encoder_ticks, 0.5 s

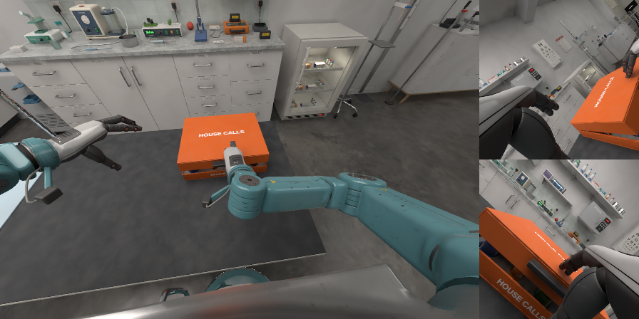R joints 54 20 -79 124 -12 -101 77, 463 -27 93, 39 0 -92, 92 0 39, 96, tips 15 -12 123, 21 106 124, 4 106 125. L joints 66 86 -68 129 57 -18 27, 489 252 202, 41 -29 -87, -71 49 -50, 96, tips 15 12 123, 21 -106 124, 4 -106 125. Torso joints 274. Base. Head -8 52. Camera 156 -10 522, 61 -9 -79, -14 -99 0
2658,2271,1152,3456,1915,895,2922,96,15,-12,123,21,106,124,4,106,125,2799,3025,1277,3513,2692,1843,2358,96,15,12,123,21,-106,124,4,-106,125,274,0,0,2048,1958,2639

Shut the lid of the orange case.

2644,2277,1142,3441,1899,916,2933,96,15,-12,123,21,107,124,4,106,125,2799,3025,1277,3513,2692,1843,2357,96,15,12,123,21,-106,124,4,-106,125,274,0,0,2048,1957,2639
